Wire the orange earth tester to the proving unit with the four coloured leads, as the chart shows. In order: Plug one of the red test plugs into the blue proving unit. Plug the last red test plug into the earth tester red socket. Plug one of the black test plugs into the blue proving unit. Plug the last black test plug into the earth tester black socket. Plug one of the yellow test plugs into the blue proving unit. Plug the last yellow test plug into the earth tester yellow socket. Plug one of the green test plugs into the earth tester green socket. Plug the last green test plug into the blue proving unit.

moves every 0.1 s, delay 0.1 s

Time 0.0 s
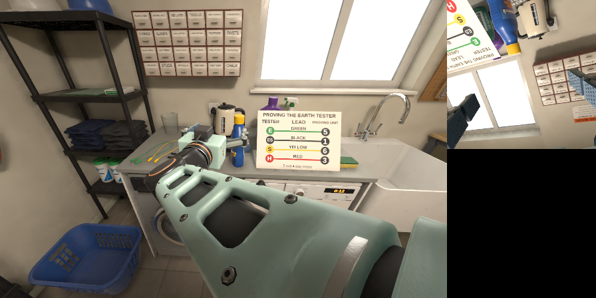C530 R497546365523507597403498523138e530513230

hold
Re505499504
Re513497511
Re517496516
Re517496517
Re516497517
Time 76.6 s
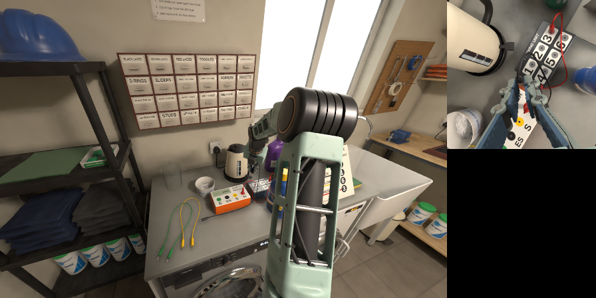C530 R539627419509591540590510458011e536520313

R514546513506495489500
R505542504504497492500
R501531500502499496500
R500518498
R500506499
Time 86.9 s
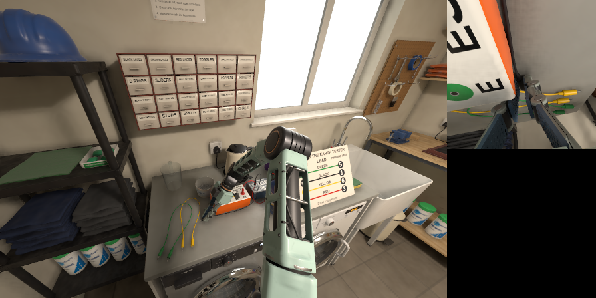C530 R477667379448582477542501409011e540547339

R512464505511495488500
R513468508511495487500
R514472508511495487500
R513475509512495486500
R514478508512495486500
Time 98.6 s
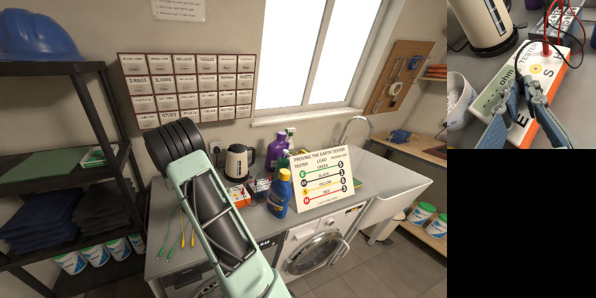C530 R502653397542554573587500450011e478534313

hold
R501496500
hold
hold
R500499499500500500500
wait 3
R500500500
hold
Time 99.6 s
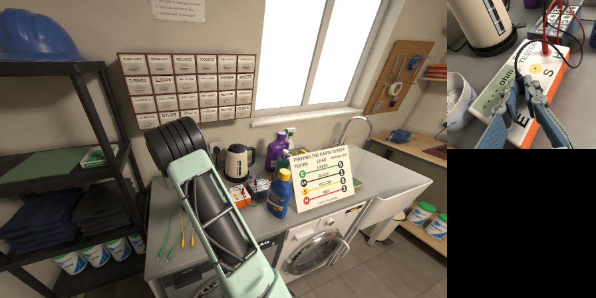C530 R502653397543555572586500449011e478534314

hold
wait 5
R500500500500500500513
hold
hold
hold
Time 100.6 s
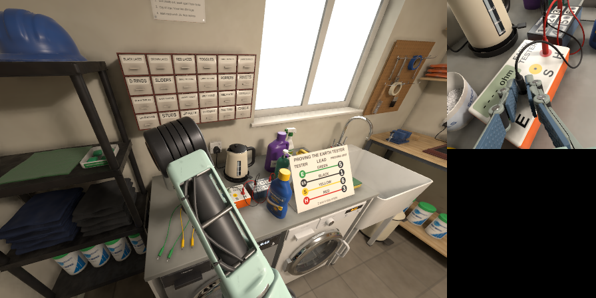C530 R502653397543554572586500449021e478534314

hold
R500498500
R499495498501500500500
R494488489500500500500
R487482479498499500500
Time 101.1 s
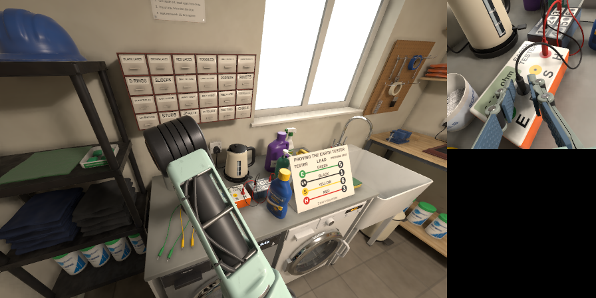C530 R502651396543554572586500449024e478533313

R482475471495499501500
R481472468493499501500
R486480476489497503500
R493493489485495505500
R497500498482495505500
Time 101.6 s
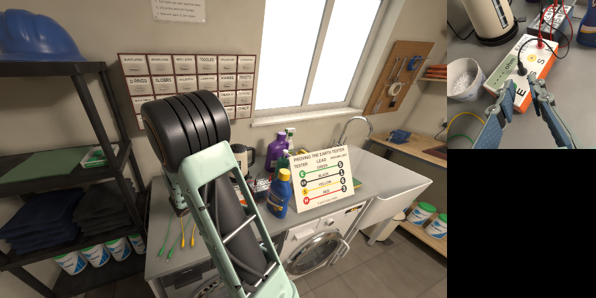C530 R494640383537565566588496453024e488519299

R497500499482495506500
R495500498483495506500
R495501497483495506500
R493503497482495505500
R491504496482495505500
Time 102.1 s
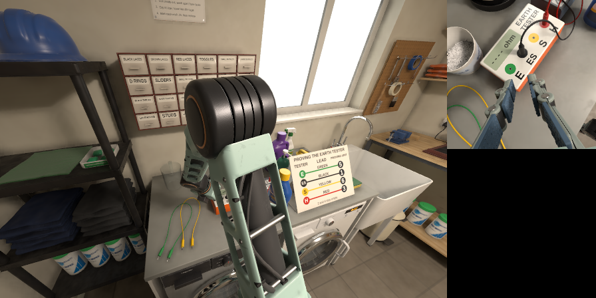C530 R492640381524587543593492464024e501514299

R489506495482495505500
R489507495482495504500
R488508495482495504500
R487509494481495505500
R487509494481495504500
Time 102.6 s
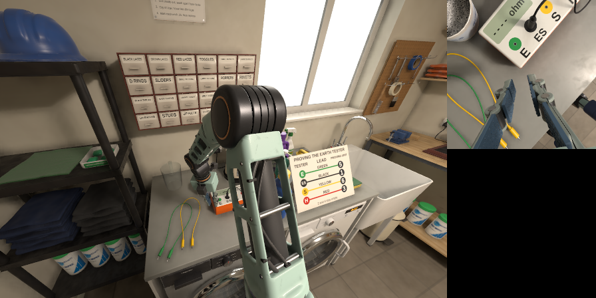C530 R485644378514598512596489476024e509518309

R487509495482496504500
R487510495482496504500
R488511495482496504500
R487511495482496504500
R487511495483496505500
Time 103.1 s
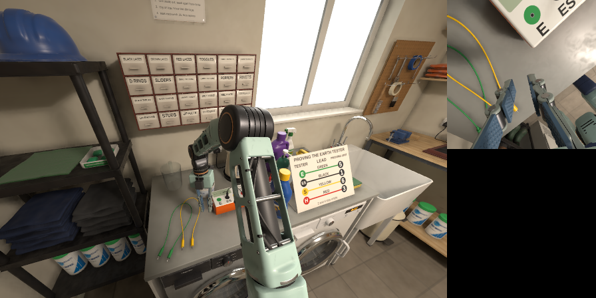C530 R478649375508597478599490488024e511530326

R487512495483496505500
R488512495482497505500
R487512496482497505500
R487511496483497504500
R489509496486497503500
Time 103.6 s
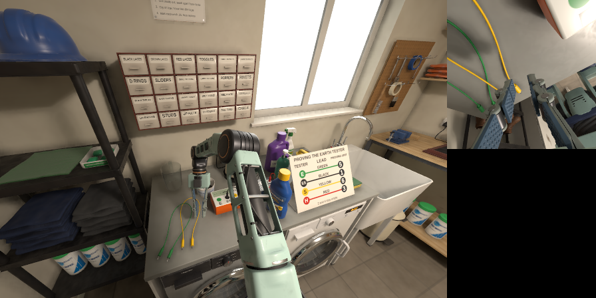C530 R471655373502585447600496497024e509550342

R492507497490498503500
R496504498495499502500
R499502499498500501500
hold
hold
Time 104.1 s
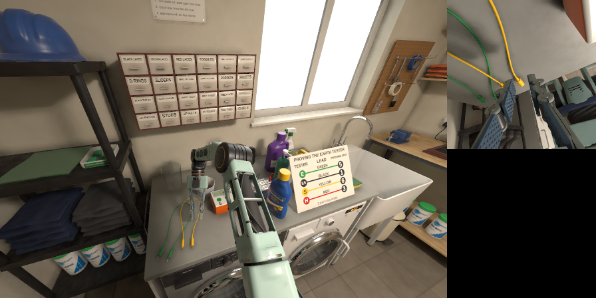C530 R468657371500577436600500500024e507563348

R498504490496499500500
R497508478492499500500
R495512470489499500500
R495514466487499500500
R495517470488499500500
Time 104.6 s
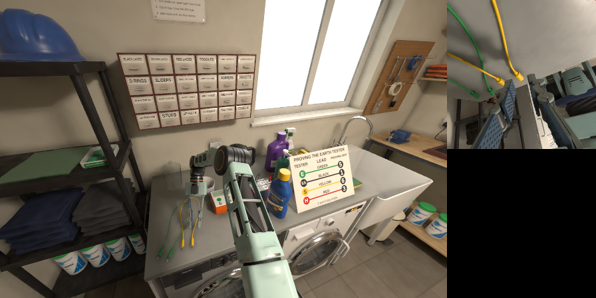C530 R466661361501568427600500502024e506567349

R496519476491499500500e500521506
R498517484495499500500e501515504
R499513491498500500500
R500507496
hold
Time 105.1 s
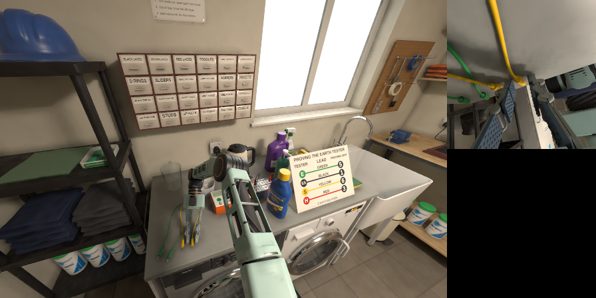C530 R465669352503559419600500503024e505575352

R500503499500500500500
hold
R500503499500500500490
R500503499500500500490
R500502499500500500490
R500502500501500500482
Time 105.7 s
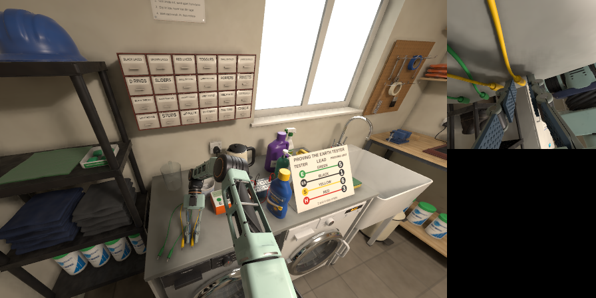C530 R465669352503559419600500503017e505576352

hold
hold
hold
hold
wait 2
R502485502503501496500
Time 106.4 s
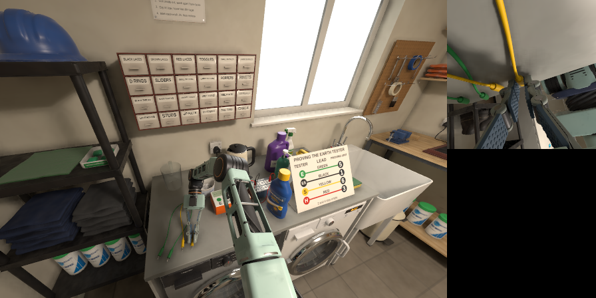C530 R465669352503559419600500503011e505575352

R505469504506503492500
R512462508510505490500
R519464513511507490500
R523468517512508491500
R525470519513508491500
